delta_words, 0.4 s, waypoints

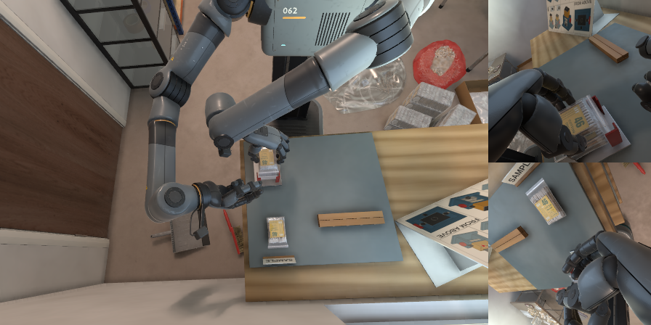R -14 627 159, 92 2 38, -1 100 -3, 26, tips 17 26 124, 25 68 124, 6 68 125, -13 40 67. L 21 687 262, 4 98 -19, -100 3 -3, 48, tips 17 -14 123, 26 -78 125, 6 -78 124, -17 -98 121. Base. Camera 786, -7 94 34, 100 7 0

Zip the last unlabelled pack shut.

R tipaway 0 open 1t500500500i500500500m500499499r500500500 L down 22 tipaway 0 close 14t502481497i499511498m500507499r500500500 B500500500
